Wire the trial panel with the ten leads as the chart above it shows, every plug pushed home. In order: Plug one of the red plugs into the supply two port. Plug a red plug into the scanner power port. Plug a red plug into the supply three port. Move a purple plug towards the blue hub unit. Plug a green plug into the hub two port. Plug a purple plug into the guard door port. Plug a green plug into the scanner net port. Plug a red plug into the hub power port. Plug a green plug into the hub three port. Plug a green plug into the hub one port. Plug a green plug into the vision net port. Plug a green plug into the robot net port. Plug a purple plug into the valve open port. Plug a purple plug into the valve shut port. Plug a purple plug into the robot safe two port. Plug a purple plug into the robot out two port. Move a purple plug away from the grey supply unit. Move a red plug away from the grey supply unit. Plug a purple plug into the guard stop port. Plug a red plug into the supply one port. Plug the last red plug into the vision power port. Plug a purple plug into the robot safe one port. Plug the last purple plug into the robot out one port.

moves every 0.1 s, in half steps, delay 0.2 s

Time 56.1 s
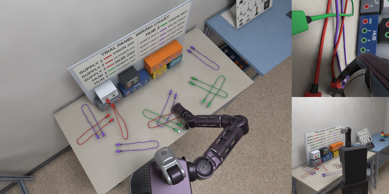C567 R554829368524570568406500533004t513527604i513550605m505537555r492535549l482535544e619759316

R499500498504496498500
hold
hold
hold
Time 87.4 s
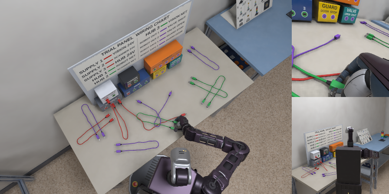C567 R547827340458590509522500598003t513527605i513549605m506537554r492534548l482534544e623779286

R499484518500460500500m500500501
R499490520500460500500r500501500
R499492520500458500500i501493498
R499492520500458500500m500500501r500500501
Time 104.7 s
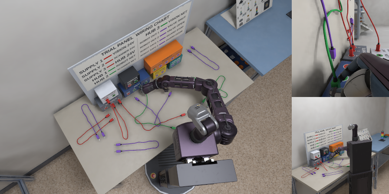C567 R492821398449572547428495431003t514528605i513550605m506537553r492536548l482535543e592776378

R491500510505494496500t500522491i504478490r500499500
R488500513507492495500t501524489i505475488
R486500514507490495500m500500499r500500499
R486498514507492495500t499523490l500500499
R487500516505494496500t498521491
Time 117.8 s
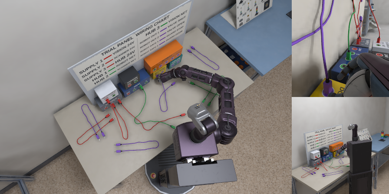C567 R523815418454568557426507433017t513518604i513560605m505537560r492534552l482533548e614770377

R504488490t499501500m500500501r500500502l500500501
hold
Rr500500501
Rr500500501
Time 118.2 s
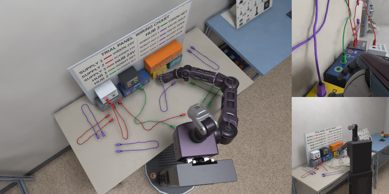C567 R526811415454568557426507433017t513519604i513560605m505537562r492534554l482533550e619767377

hold
B498501499
B491503496
B480506491
B469509486
B459512482
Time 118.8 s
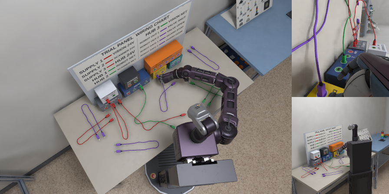C567 R526811414454568557426506433016t513519604i513560605m505537562r492533555l482533550e619767375

B451515479
B444517475
B439519472
B435520471
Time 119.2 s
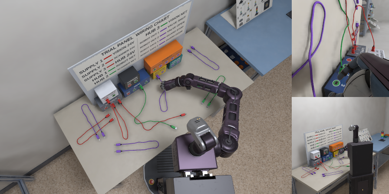C567 R529811396457568560422507437016t513519604i513560605m505537562r492533555l482533550e620766348

B434520471
B433520471
B436520471
B440519473
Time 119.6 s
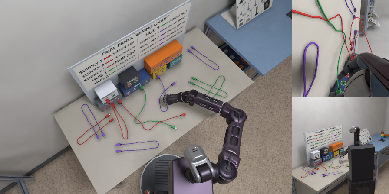C567 R532811374462568563418507443016t513519604i513560605m505537562r492533555l482533550e620767323

B446517476
B452514479
B461511482
B469509486
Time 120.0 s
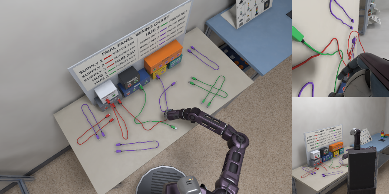C567 R533811349467568566414507450016t513519604i513560605m505537562r492533555l482533550e616767292

B480506491
B491503496
hold
hold
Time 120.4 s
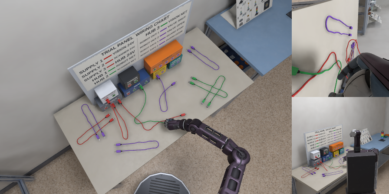C567 R533810336470568567412507453016t513519604i513560605m505537562r492533555l482533550e614767276

hold
hold
hold
hold
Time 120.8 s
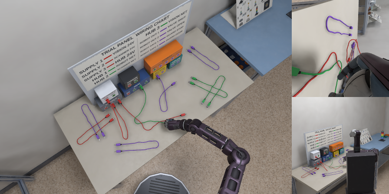C567 R534811337470568567412507454016t513519604i513560605m505537562r492533555l482533550e614767276

hold
R497498499496504500500
R498498496490508497500
R498496496483514496500
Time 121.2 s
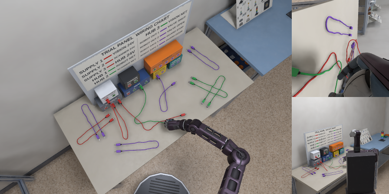C567 R533811336471569567411506454016t513519604i513560605m505537562r492533555l482533550e614766276

R500496494477520496500
R500496496472526496500
R502496495470528495500
R500496496469528493500
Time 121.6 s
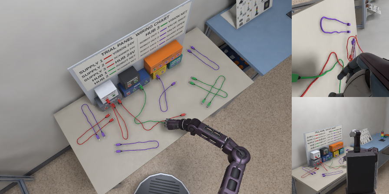C567 R534811336478576561407503463016t513519604i513560605m505537562r492533555l482533550e613763277

R500496496472528494500
R501496497472530494500e482464514
R504498498474532493500
R504496498475532493500
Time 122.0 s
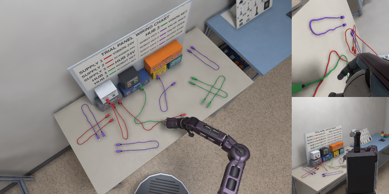C567 R535811335494589545401501484016t513519604i513560605m505537562r492533555l482533550e610755280

R503498497478534494500
R503498497481534495500
R503498497481536495500
R503498497480536493500
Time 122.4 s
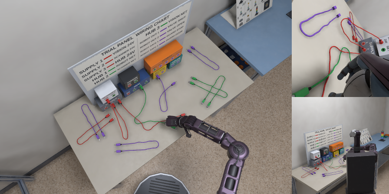C567 R537811334506595531400504506016t513519604i513560605m505537562r492533555l482533550e607749281

R504498498483536494500
R503498497483536494500e483470505
R505498496485536495500
R505498496485538495500
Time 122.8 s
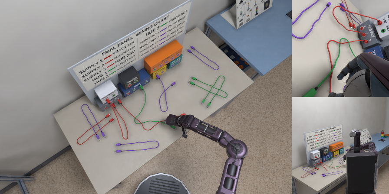C567 R538811333515598516405510529016t513519604i513560605m505537562r492533555l482533550e604745283

R505500496487538495500
R504498498489538494500
R506500498489540494500
R506498498491540495500
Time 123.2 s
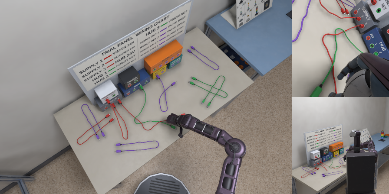C567 R540811333520598504414516548016t513519604i513560605m505537562r492533555l482533550e601741283

R506498498493540494500e480476504
R503500497494540496500
R503502497496540495500e486492503
R505504496497542497500
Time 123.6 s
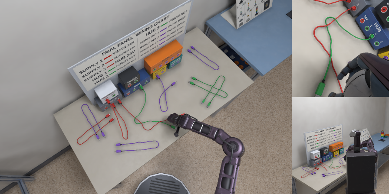C567 R541810332523597491433523570016t513519604i513560605m505537562r492533555l482533550e597736284

R503504497498540496500e493504503
R501506497501540497500
R501508497503540497500e497516503
R503508497504542498500e499516503
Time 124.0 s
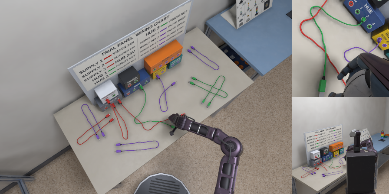C567 R542811332522596484452525584016t513519604i513560605m505537562r492533555l482533550e596736285

R503506497504542498500
R503506497506540498500
R501506497508540499500
R502508495509540501500
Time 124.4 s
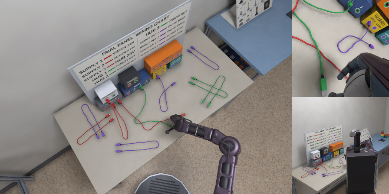C567 R543813331518596480478524595016t513519604i513560605m505537562r492533555l482533550e595739285

R502508495511540500500
R502508495513540499500
R502506495513538501500
R502506495516538502500
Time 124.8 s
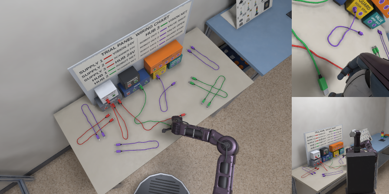C567 R544815331512598483507516598016t513519604i513560605m505537562r492533555l482533550e592740286

R502506495517536504500e482492503
R502508495517536504500
R505506496517534504500
R502506495514526503500
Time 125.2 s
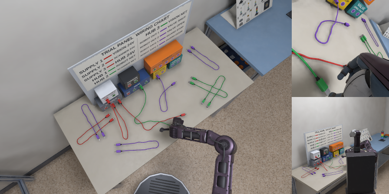C567 R544816330507599490529508596016t513519604i513560605m505537562r492534555l482533550e590740287

R500504496510518503500
R499502498504510500500
hold
R499498498
